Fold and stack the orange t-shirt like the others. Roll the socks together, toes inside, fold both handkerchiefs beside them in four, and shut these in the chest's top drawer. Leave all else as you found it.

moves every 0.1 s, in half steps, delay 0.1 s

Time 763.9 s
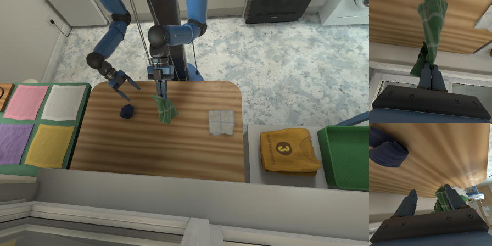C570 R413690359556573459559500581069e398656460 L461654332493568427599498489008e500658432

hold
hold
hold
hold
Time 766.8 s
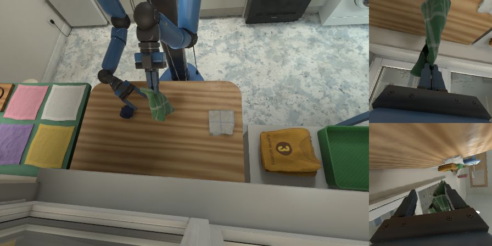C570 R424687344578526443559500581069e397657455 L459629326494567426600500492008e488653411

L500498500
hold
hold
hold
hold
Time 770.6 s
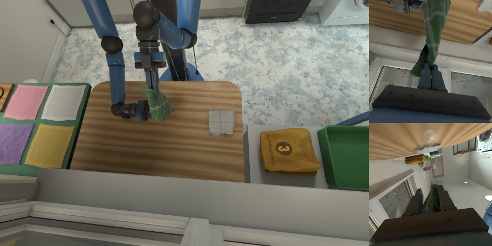C570 R455686330600504491509500600040e395651409 L459628325494567426600500492008e487653410

R527498500
R522500500501498497500
R515500499
R509500500
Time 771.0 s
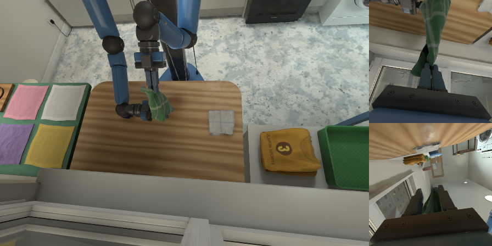C570 R461686330600504492508500600040e397650407 L459628325494567426600500492008e487653410

hold
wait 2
R500498500500500500489
hold
hold
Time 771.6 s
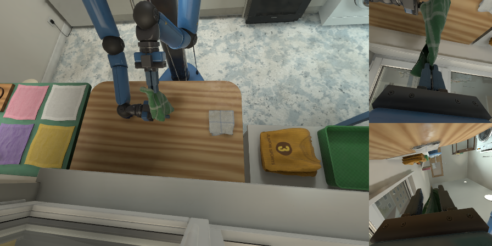C570 R462686330600503492508500600040e398650407 L459628325494567426600500492008e487653410

hold
hold
hold
R501500502498500501490
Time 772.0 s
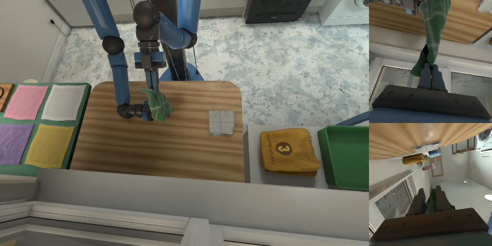C570 R462686330600503492508500600029e398650407 L459629325494567426600500492008e487653410

hold
hold
hold
R500500500502500499491
hold
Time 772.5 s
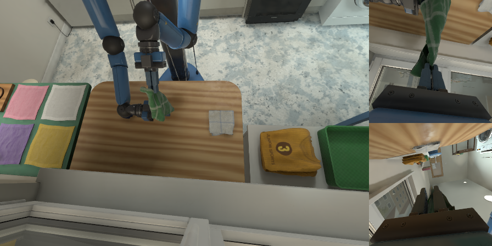C570 R463686330600504492508501600019e398650407 L459628325494567426600500492008e487653410

R500498500500500500500
hold
R500500500500500500495
R500500500500500500495
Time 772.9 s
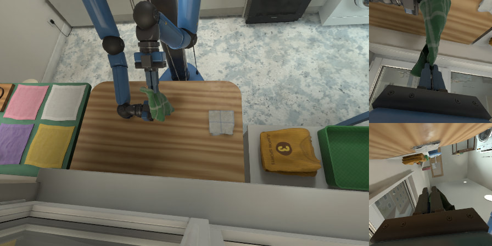C570 R463686330600503492508500600009e398650407 L459629325494567426600500492008e487653410

hold
hold
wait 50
R495496507499502503500 L508502498500498500500
R487494514501504506500 L516504496501496502500
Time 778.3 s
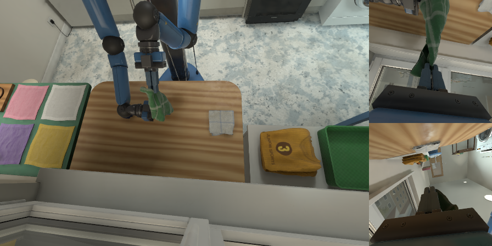C570 R462686330600504492508500600002e398650407 L460629325494567426600500492008e487653410

R481492519504508512500 L523508497503492501500
R476488524504510516500 L529510496502490499500
R471484531503512519500 L536512495502486499500
R467482533502514521500 L541514492503484501500
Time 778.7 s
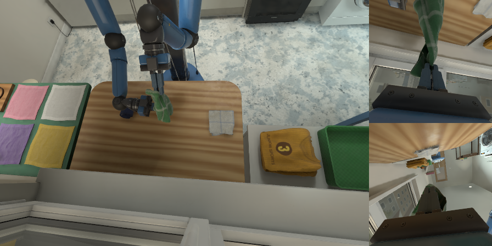C570 R458684335598514486514499599002e396654418 L465631324499568427600500498008e489654411

R465482533503516523500 L543516491503484501500
R467480533505516522500 L542520490502484499500
R469476532505518522500 L538528492504482498500
R472472528506518521500 L534536492506482499500
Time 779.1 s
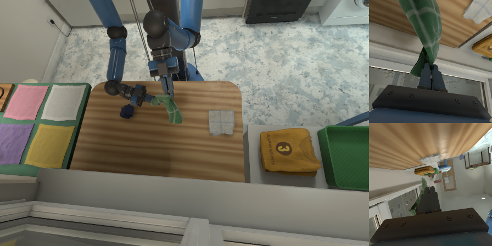C570 R450680342592532475526499596002e395657435 L474635322508569428599500511008e491654412

R478468527507518519500 L529542492508480498500
R481466525507520519500 L526548493510480497500
R483466524507522519500 L524552494512480496500
R482466523509522518500 L523554493512480496500
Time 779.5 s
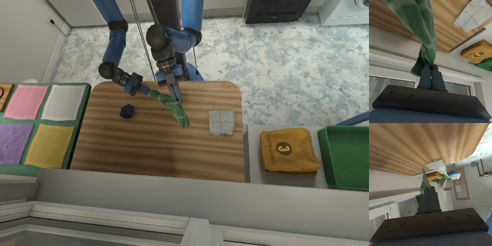C570 R445673348581547464541499591002e395658447 L481645320519574435597497525008e493655413

R483470520510520520500 L518554491510480497500
R482478514509518518500 L514552488510482497500
R480492506507514514500 L505550484509488500500
R479506495506508512500 L495548478508492503500
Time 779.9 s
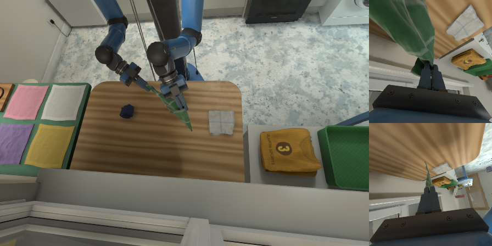C570 R441667352567560456554500584002e394658452 L484657318530578445592492538008e493654412

R478522484505500511500 L486544473506498504500
R477532478506496508500 L480542470505502504500
R478536475506496508500 L476542467505502504500
R478538475505498509500 L475542468505502504500
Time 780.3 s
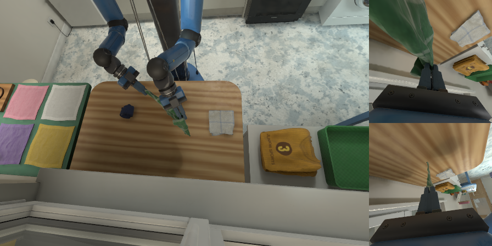C570 R436672348563566459555500584002e394658449 L481667312528581449592493540008e492653409

R480538474504498507500 L474542471503502505500
R479536477504496507500 L474542471503502505500
R481534481504496507500 L475542473505502504500
R482536482504496507500 L473544473503502505500
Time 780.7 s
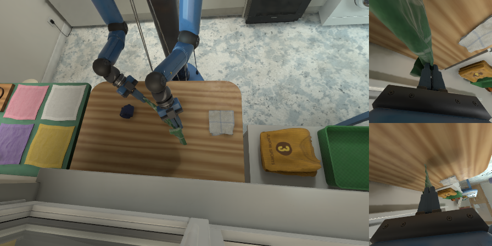C570 R432681343560571463552500585002e395658443 L476677305525584452592495538008e490652405

R481536481504498507500 L473544473503504505500
R482536482504498507500 L473544473504504507500
R484534481503496505500 L473544473504502507500
R482534482503496505500 L476544474505502504500
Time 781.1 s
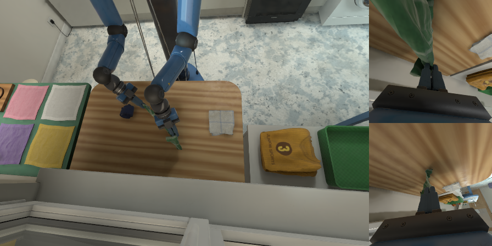C570 R428689339557575467550500586002e395658438 L470687299521586454593497536008e488649400

R482534482504496507500 L475544477505502504500
R483532484504498507500 L476544479503502505500
R484530490503498505500 L476548483502502504500
R484528495502496504500 L478550489504500503500
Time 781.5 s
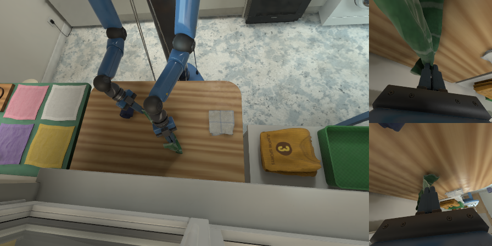C570 R424696335554578470548500588002e394657433 L464697294517588456594499535008e485646394

R485526497502496504500 L480550492504500503500
R486522498502498504500 L482548496
R489518501502498504500 L483544498501500502500
R490516503 L487538500503500501500
